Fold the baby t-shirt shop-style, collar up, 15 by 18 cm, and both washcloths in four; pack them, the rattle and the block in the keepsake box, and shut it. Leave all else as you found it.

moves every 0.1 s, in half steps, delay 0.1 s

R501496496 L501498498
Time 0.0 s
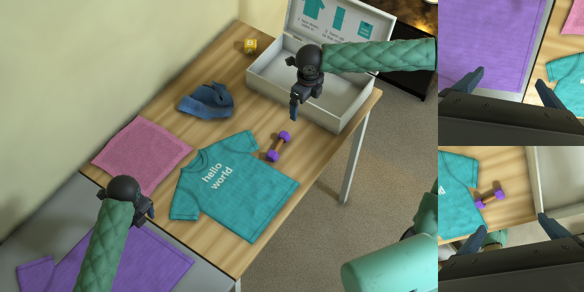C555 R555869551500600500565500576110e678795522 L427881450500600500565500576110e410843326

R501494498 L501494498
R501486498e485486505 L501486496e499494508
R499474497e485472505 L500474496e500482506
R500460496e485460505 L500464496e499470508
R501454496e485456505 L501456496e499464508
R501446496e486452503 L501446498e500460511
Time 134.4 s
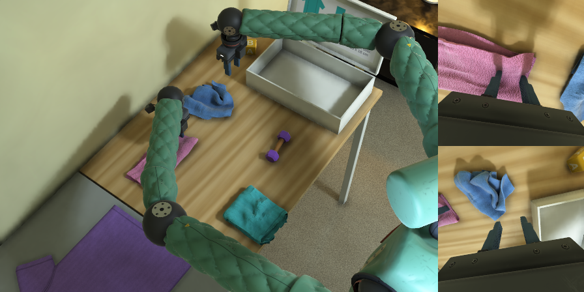C555 R498877600500600500560500580040e623820573 L449913553499600499555501583038e457832428

L500504496500500500490
L498504493
L498504493500500500490
L497504492
L498504493500500500490e515510517
L497504492500500500490e514506514
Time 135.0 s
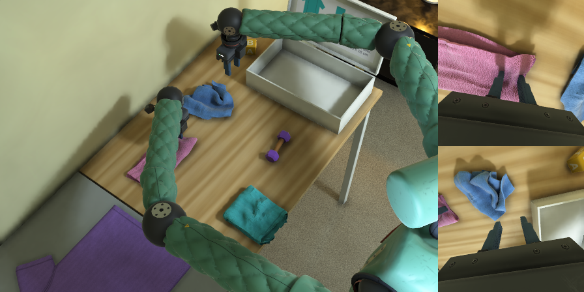C555 R498877600500600500560500580040e623820573 L449913552500600499555501583029e456832427

L497504492500500500490
L498504493500500500490
L498504493500500500490
L498504493500500500495
L498504493500500500495
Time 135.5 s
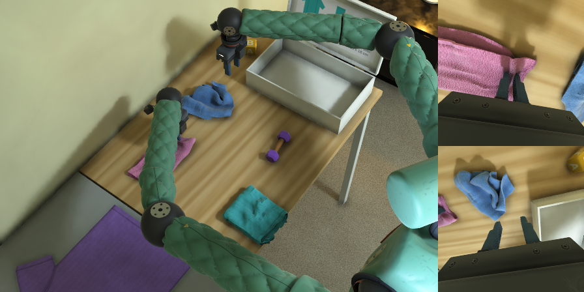C555 R498877600500600500560500580040e623820573 L448913552500600500555500583006e456831426

hold
hold
hold
L501502496497500501511
L503500499497500501519
L503500499
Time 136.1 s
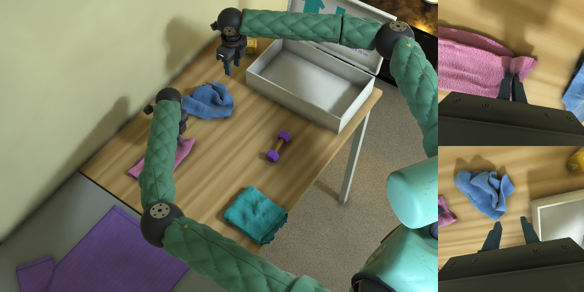C555 R498877600500600500560500580040e623820573 L448913551499600499555501583006e456831427

L504500500500500500520
L504500500
L506500502500500500509
L507500505
L508500507500500500506
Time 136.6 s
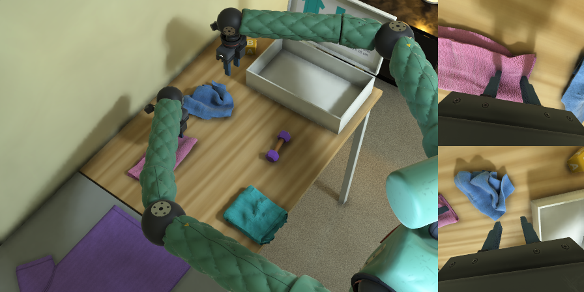C555 R498877600500600500560500580040e623820573 L449913552499600499555502583041e457831428

L509500505
L506498502
L504488500
L503476499
L501458496503502499500
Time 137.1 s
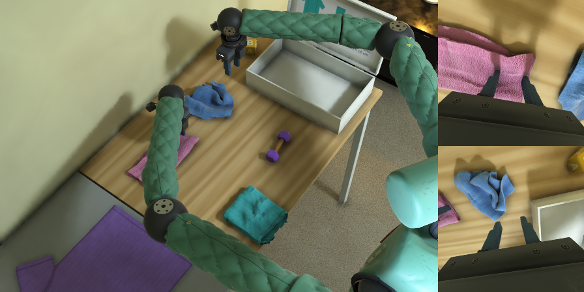C555 R498877600500600500560500580040e623820573 L450912554499600499555502583047e457830429

L500448496
L500450496503500499500
L501466496
L501480496
hold
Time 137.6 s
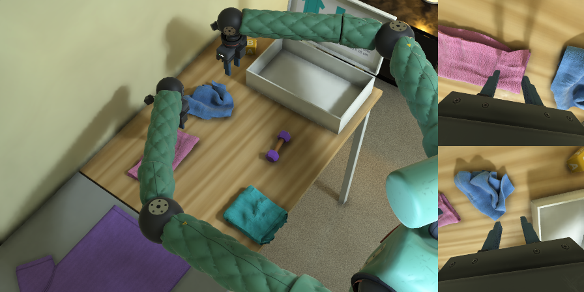C555 R498877600500600500560500580040e623820573 L450902553500600500556500583047e455826427

hold
hold
Le517508522
R501488496 L500490496
R501476496e478490496 L499478497e517490522
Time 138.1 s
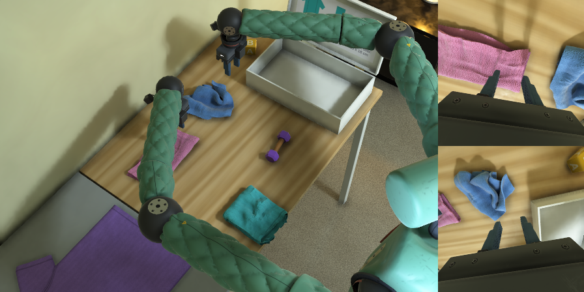C555 R498876600500600500560500580040e623820573 L450901553500600500556500583047e455825427

R500464496e478474496 L501464498e517478522
R500452496e478466496 L501450498e517470522
R501446496e478466496 L502446494e516470519
R501446498e478464496 L500448496e516468519
R501454498e476468495 L501454498e517472522
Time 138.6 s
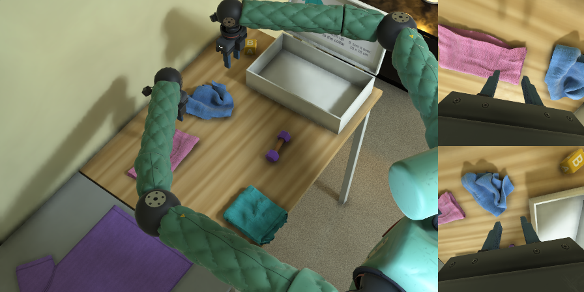C555 R498865600500600500560500580040e623809573 L450889553500600500556500583047e455814427

R501462498e476472495 L501462498e519478522
R501458498e478470496 L501460498e519474522
R500454496e478464496 L501456496e517470522
R500450496e478464496 L501450496e516468519
R501458496e478470496 L500458496e517476522
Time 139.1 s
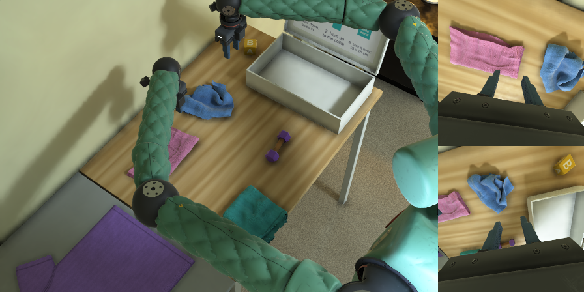C555 R498854600500600500560500580040e623799573 L450879554500600500556500583047e455803427

R501462496e476476495 L500462496e519480522
R501460498e476472495 L501460496e519476522
R499452497e476464495 L501452498e518466520
R501452496e476464495 L501452498e519468522
R502458494e476468495 L501460496e519474522
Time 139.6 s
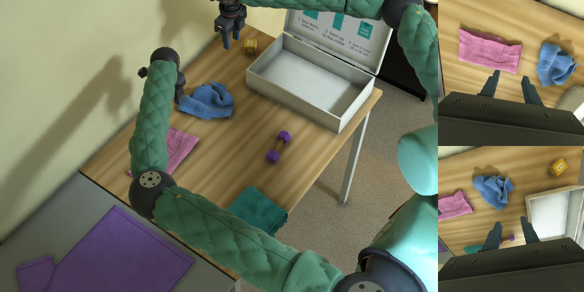C555 R498844601500600500560500580040e623788573 L450868554500600500556500583047e455792427

R501466496e476470495 L501468496e521478523
R499478497e474482494 L500478496e519492522
Le518506520
hold
hold
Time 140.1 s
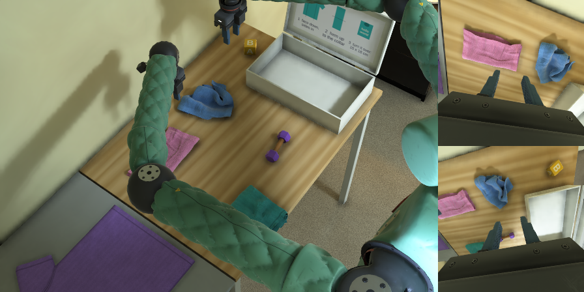C555 R498840600500600500560500580040e623783573 L450864553500600500556500583047e455788427

L501494498
hold
R506496490502498501500 L504496495
R512500479504496501500 L506500490
R522508461507490503504 L509506482501500498505
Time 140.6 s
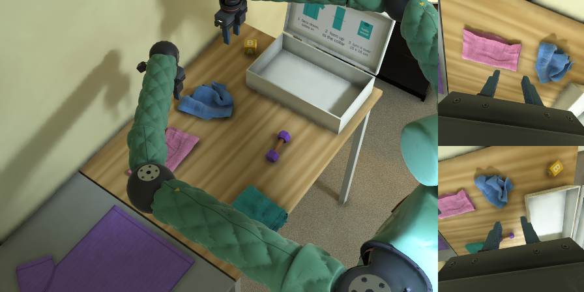C555 R499840599499600501559500581040e625783574 L450865553500600500556500583047e454788426

R535518437511482504500 L515512474
R546524419515476506507 L520516465500502500509
R550528410516474508500e551514503 L523518462
R547530407516474508504 L526520461500502500504
R547532407517472507500 L524522460e496518488
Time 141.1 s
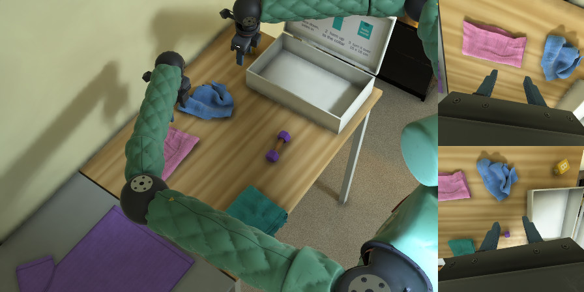C555 R510847579492599514542491590051e642785575 L455869545500600500556500583060e450791419

R543534405517472507504 L524524460500500500504e496518488
R544536403516472508500 L524522460500500500500e496518488
R542538403516472508504 L527526459501502498504e495522485
R540536404518472509500 L529524458
R538538403519472507503 L527524457500502500504
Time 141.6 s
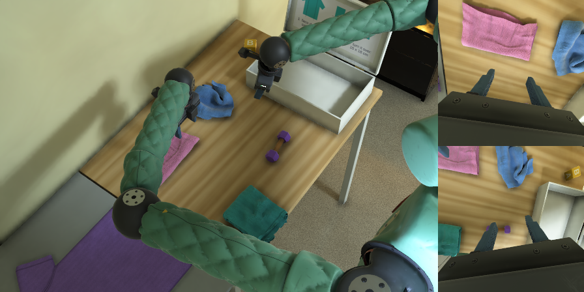C555 R522858553478594527517477596062e654790574 L463877534500600501557499582072e446793411

R537538401519472507500 L529524458
R534540402517472507504e504528495 L529524458498502499505
R532542401516472508500e500526496 L530528456
R530542402518472509504 L532526457501502498503
R527542403519472507500 L530528456
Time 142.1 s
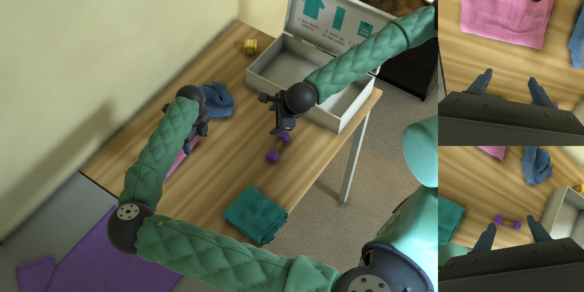C555 R530868530465587534497463593070e657797573 L470884524500600500559500581080e443797404

R527540403521474506500 L530524456e497516486
R525538402526476504500 L533524455500502500500
R524536404529478503503e443552491 L533522455500502500503
R521536401529478503500e434556487 L535522454498502499500
R522534399531478503500e426562482 L536522452
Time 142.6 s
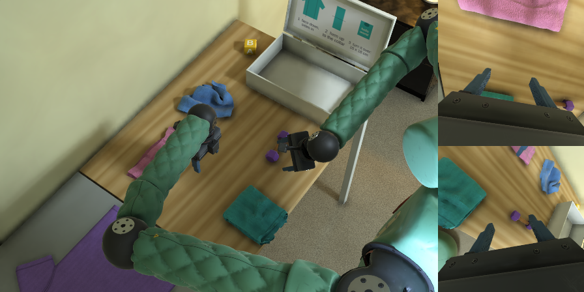C555 R537879505453577544480442579073e646810570 L478891513501600500560500580083e441800397

R521536397531480503500e419570477 L536520452500502500500
R518538400531480503503e413572470 L536522452500502500504
R513538402531478503500e413572464 L537522454500504500500
R508540407531478503500e411568459 L535526456
R504544413532480502500e409562458 L533526459500502500500
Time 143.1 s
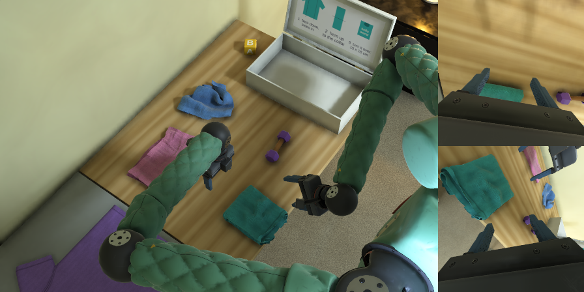C555 R541889480441561553469422554076e623830561 L488898501500600500562500579087e439803391

R497548424532480502503e426564452 L528528466500502500503
R489554435531478503500e466574450 L522532472
R481560450528482506500e505586448 L519538479500502500500
R471570465525490514500e537598444 L517546485
R467568479519496516500e551592445 L512546492
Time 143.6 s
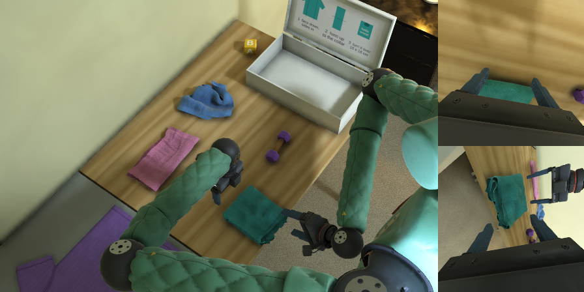C555 R537905464430542557467409527079e616852547 L493908495500600500563500578090e440809389

R476552491512498513500e550566459 L504532495
R484530498505498508500e537536478 L503518497
R493512502502500505500e520514493 L501508498
Re506500500
R500496500500500500500
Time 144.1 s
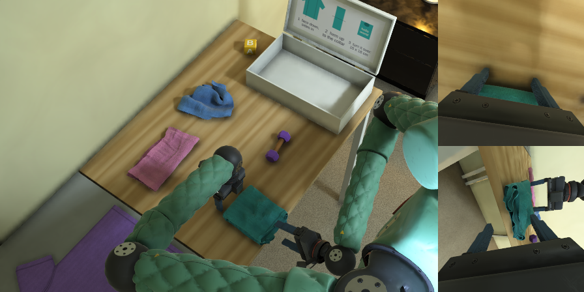C555 R533913463427534559474406521079e624862540 L494914494500600500563500578090e441812389

R501498498
L503496497
L507496494
L510496491
L514496486
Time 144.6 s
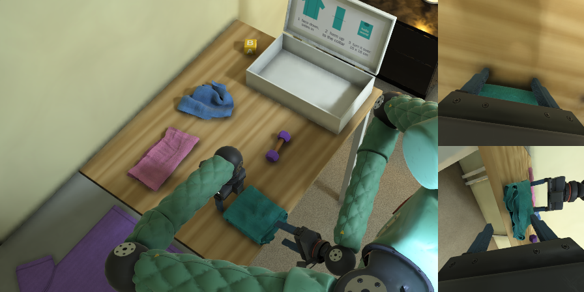C555 R533913463427534559473406521079e624862540 L495913494500600500563500578090e441812389

L518496486
L519498484
L519498484
L520498482
L519498484
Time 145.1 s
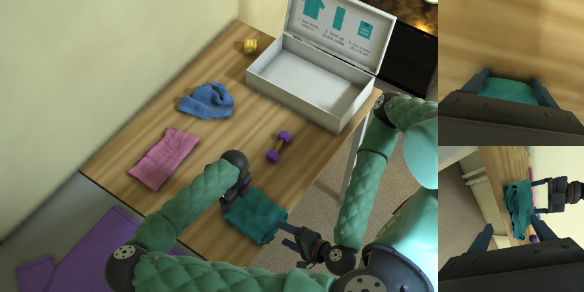C555 R533913463427534559473406521079e624862540 L500913490500600500563500578090e441813388

L519498484
L519498484
L519498484e500502500
L517498485e501502503
L511496489e501502503
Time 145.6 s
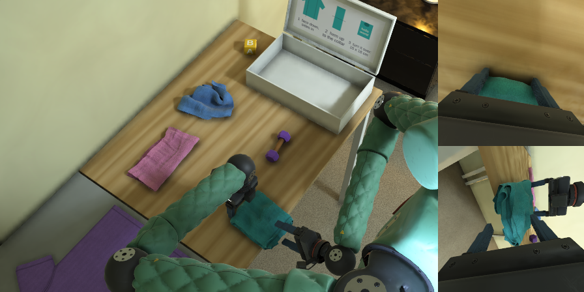C555 R533913463427534559473406521079e624862540 L505913486500600500563500578090e441814387

L507496492
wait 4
L501498498
hold
R501498498500500500495
R500498500 L500494500
R497496501500500500485 L497490501
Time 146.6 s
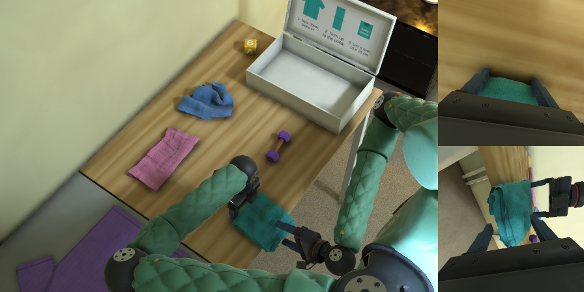C555 R533913463427534559473406521079e624862540 L505913486500600500563500578090e441813387

R497496503 L495488502
R495498502500500500484 L494484504
R494498504 L492480505
R494498504500500500492 L488474508500500500497
R497498503 L484468509
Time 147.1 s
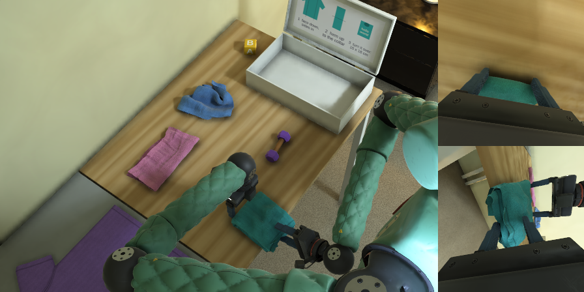C555 R531913465427534559473406521040e624862541 L503910487500600500563500578090e440811387

R497498501500500500491 L480462507500500500495
L473460502e491474495
R498496499502500501491 L470460499500500500497
L467460496
R500496500500500500493 L465462491
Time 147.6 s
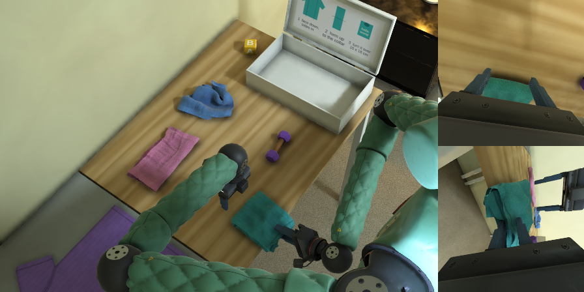C555 R531912465427534559473406521022e624861541 L496900489500600500563500578082e437804384

L466466487
R501496498500500500492 L465468486500502500494
R501496498500500500492 L456468481500506500500
L446466474500510500495e486474460
L436460471500512500500e484464457
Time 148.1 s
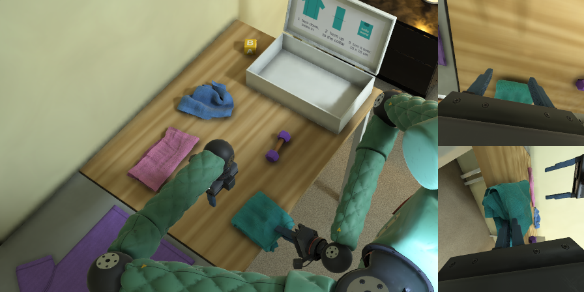C555 R530912465427534559473406521006e624861541 L485892485500600500565500576071e434798374

L433458469500512500495
L429458468500514500500
L431458469500514500496
L432458471500514500500
L439462474500512500500e494476466
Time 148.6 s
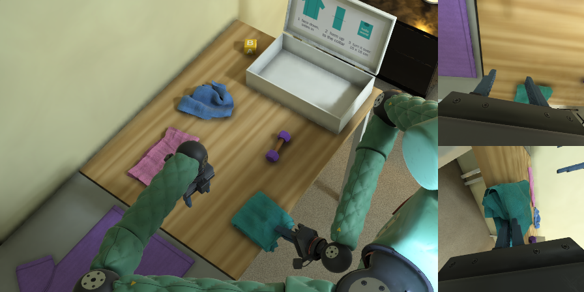C555 R530912465427534559473406521006e624861541 L467882477501600500574499568062e430790360

L452470479499508502500e496480477
L473480487499506502500e498490489
R503498499500500500495 L490490494
L498494499500500500497
R502498501 L502498501500500500497
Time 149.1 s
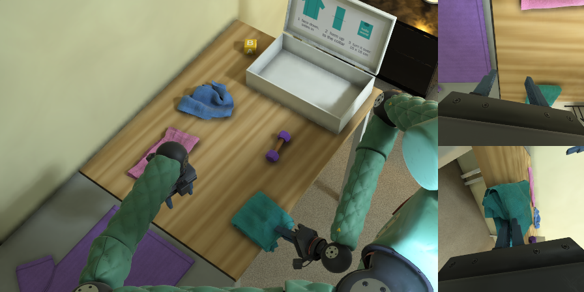C555 R530912465427534559473406521006e624861541 L458877473501600500578499563062e429786355

hold
hold
L504496500
hold
hold
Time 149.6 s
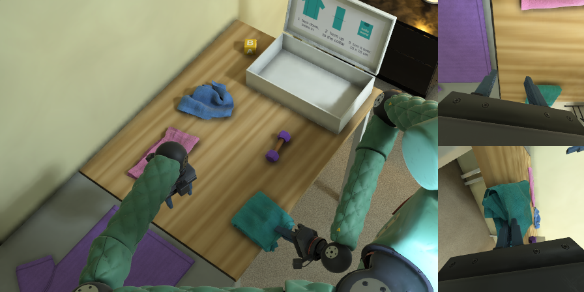C555 R530912465427534559473406521004e624861541 L458877473501600500578499563059e429786355

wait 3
R504500501 L504498501
L503498503
hold
R502498501
hold
R502496501
R500490500497500497500
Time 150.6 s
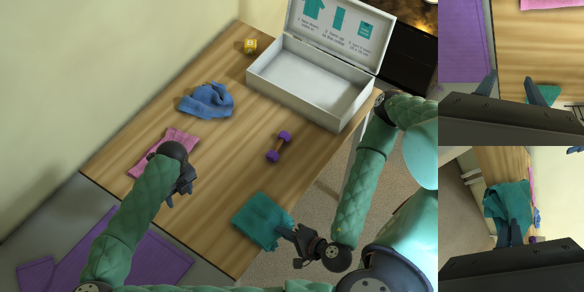C555 R530912466427535559473406521004e624861541 L458877474501600500578499563059e430787356

R499482502492500493500
R495470507489500485500
R493460508485500479500e494468526
R487454510481500478500e491462529
R486452514480500475500e493460529
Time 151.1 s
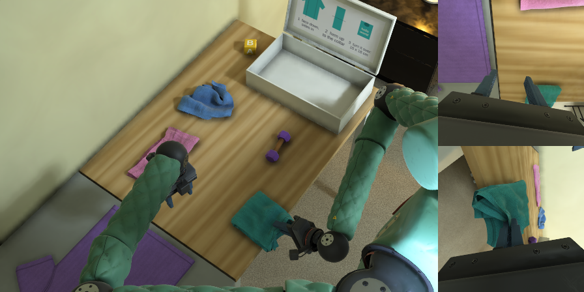C555 R528905467433551554460414531004e624855546 L458877474501600500578499563059e430787355

R485454516480500475500e494460528
R483452517480500475500
R481454516478500474500
R479454520478500474500
R481452521480500475500
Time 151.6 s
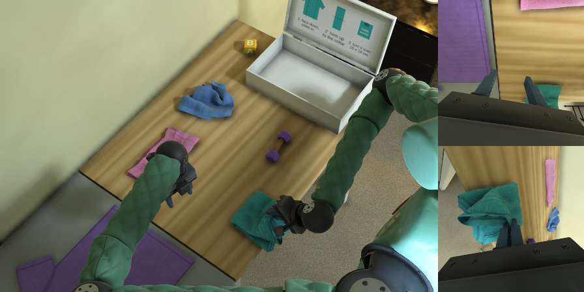C555 R523893472448574542442433546004e622846552 L458877474501600500578499563059e430787355

R483452521480500475500
R486452518480500475500e484456524
R488452519480500475500e483456521
R488450521478500474500e486456520
R489452522478500474500 L503496499
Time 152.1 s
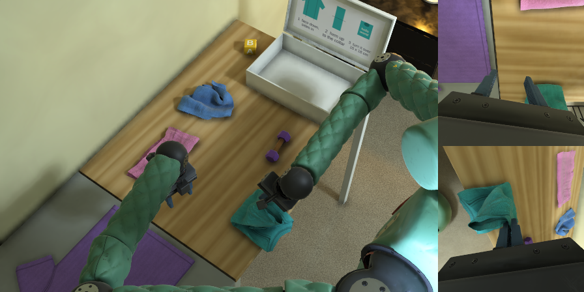C555 R519881478467590527430457557004e618835558 L458877474501600500578499563059e430787355

R491452522480500475500
R496456522483500476500
R499466514488500482500
R499478508491500490500
R501488503
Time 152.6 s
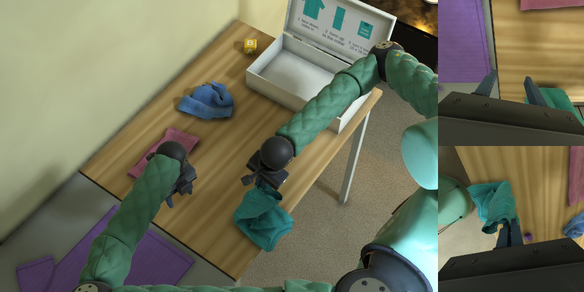C555 R517872482483598514424478561004e617828561 L458877474501600500578499563059e430787355

hold
hold
hold
hold
hold
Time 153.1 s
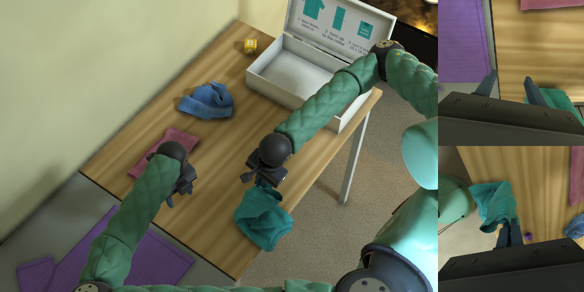C555 R517871482483598513424479561004e617828561 L458877474501600500578499563059e429787355

hold
hold
hold
hold
hold
hold
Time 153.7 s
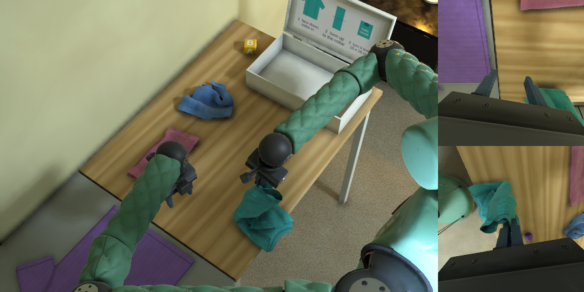C555 R517871482483598514424478561004e617828561 L458877474501600500578499563059e429787355

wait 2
R494498504497500497500 L501498496500504500500
R486498509496500494500 L498498493500510500497
R475500516493502491500 L492498488500520500500
R464504520490500487500 L489498485500528500500
R456508524487500484500 L489500485500532500500e500496500
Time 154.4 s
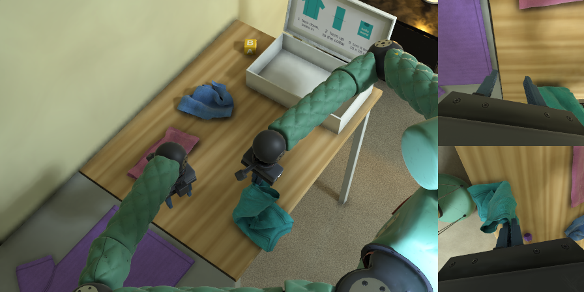C555 R513872485489599510423485562004e614827561 L457877472501600500584499555056e429786353

R454508525487500484500 L491500486500534500496
R458510526487500484500 L494500489502534501500
R459514527487500484500 L495502490500536500497
R459516527487500484500 L500502494500536500500
R461516530489500485500 L501502498502534501497
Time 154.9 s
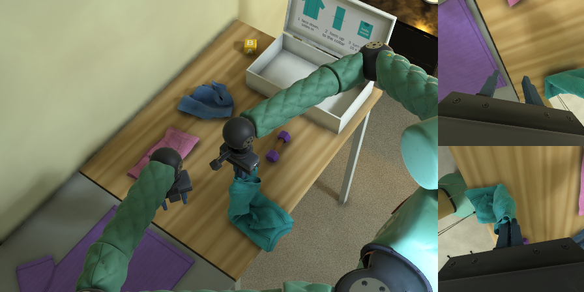C555 R501875492504600498422504563004e606827558 L454878469501600500597499526049e429785350

R459522529489500485500 L504504501504534500500
R461530528489500485500 L507504503505534498500e501506509
R461536528488500487500 L509504505505534498500e500502511
R463538529490500487500 L510504508505534498495
R465540529490502487500 L512506509505534498500
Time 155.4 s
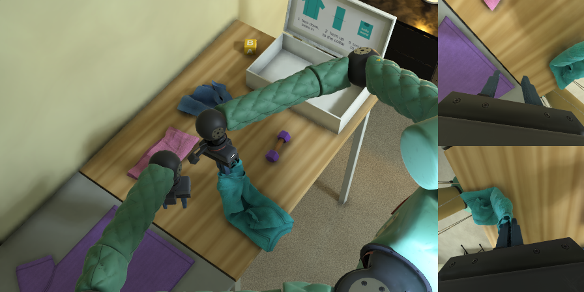C555 R488885500519597486424524561004e596830554 L455880470503600504600497492041e429785350

R466542527488502487500 L512508509508534497500
R466542527488500487500 L511508511507534498500
R466540526489500485500 L511506511507532498500
R466542527489500485500 L513506511507530498500
R466544527489500485500 L515510512507528498497
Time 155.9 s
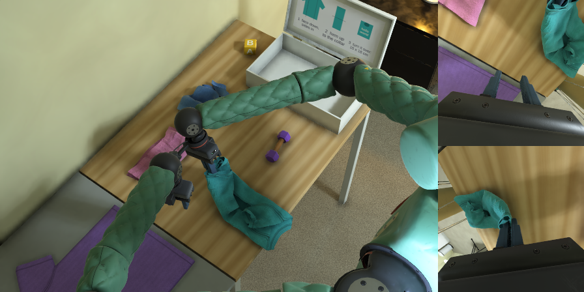C555 R480895507530592476429539558004e585833546 L457883472507599508594496465041e429788350

R468544528488500487500 L516512515509528499497e502512518
R468542526488500487500 L518510515509528499500
R473538524490500487500 L516508515506528500500
R477532521492500488500 L516508513506524500500
R483524515495500492500 L511504511504516500500
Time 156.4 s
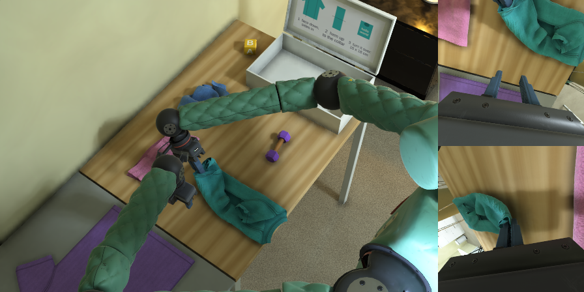C555 R471907514542584466434554553004e572836536 L460886476510599512581499442038e430790353

R491514507498500495500 L509500505503510499500
L506498502
R504498501
hold
R502498501498500499500
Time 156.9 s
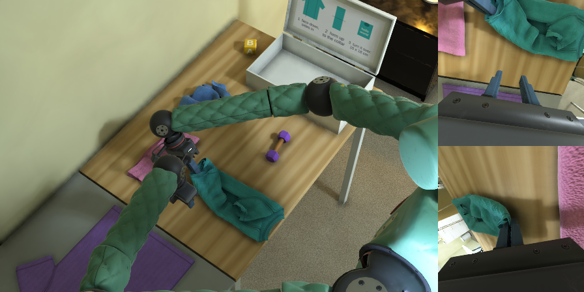C555 R469910515545582465436557552004e569836534 L462887477512598514578499437038e430791353

Re476492484
R503496499
hold
hold
hold
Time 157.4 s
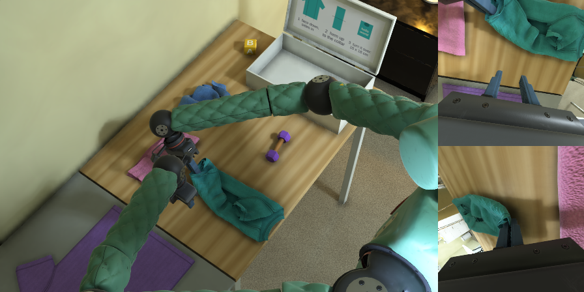C555 R469910515545582464437557552004e568835534 L461887477512598514578499437038e430791353

R502498501500500500510
R501500503500500500513
R499502502
R502502501
R503500499
R502498501
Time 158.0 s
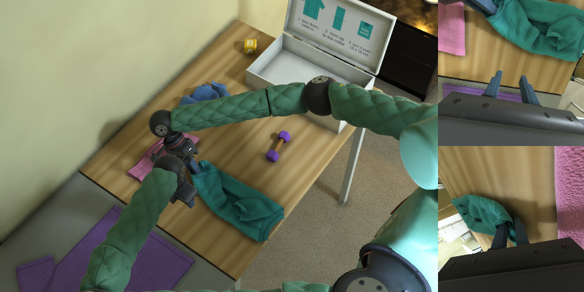C555 R468911516545582464437557552017e568835534 L461887477512598514578499437038e430791353

R499496504501500503500
R493494508501500503503
R485488518501500503500
R478482524503500503500
R482468529509500510500
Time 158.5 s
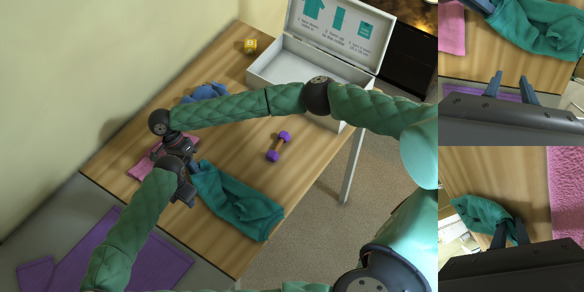C555 R465910518544583465436556552020e565833533 L462887477512598514578499437038e430791353

R493456534514500518505
R511444543518500524500
R526440549520500527504
R539444549516500530500e575476561
R549454545511502532504
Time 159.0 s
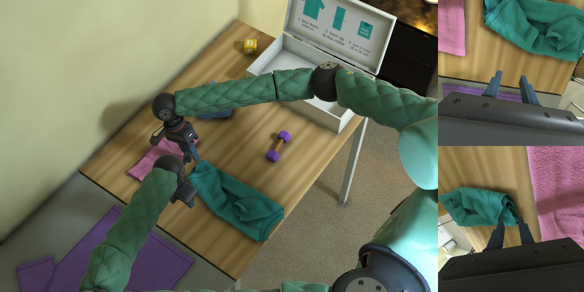C555 R466898529527594478427535559029e581827547 L462887477512598514578499437038e430791353

R561462543508504533500
R570466540508502533504
R576472536507502533500
R578478531505502530500
R563490520503502520500
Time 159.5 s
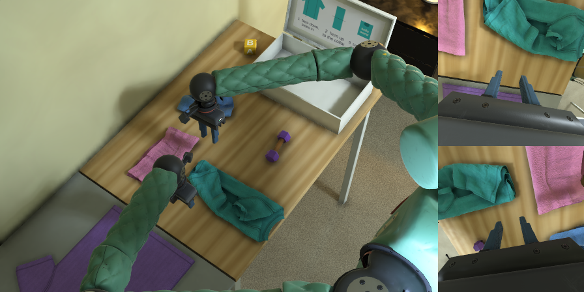C555 R483889539498599486422507562037e614826561 L462887477512598514578499437038e430791353

R541494510501502513500
R518498503
hold
hold
hold
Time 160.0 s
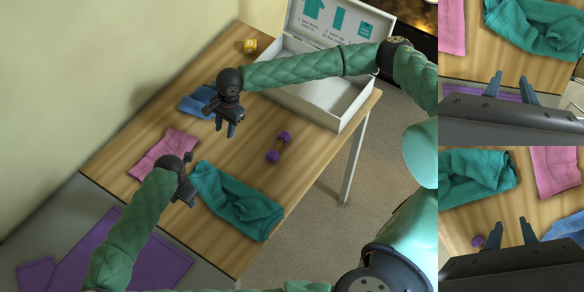C555 R490889542489599487422500563037e623826563 L462887478512598513578499437038e430791353

R503496497
hold
L506496507500502500500
L509498516500506500500
L519500535502512501497
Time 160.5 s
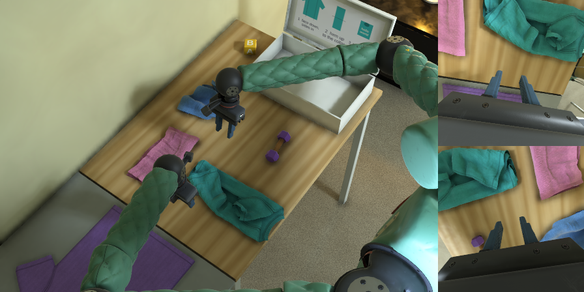C555 R491888542489599487422500563037e623826563 L462887479512598513576499436038e430791355

L527506558502518501500e509514576
L534512573499524502500e514516598
L538518579499528502497e519522606
L539526577500530500494e523528601
L537532575502530501500
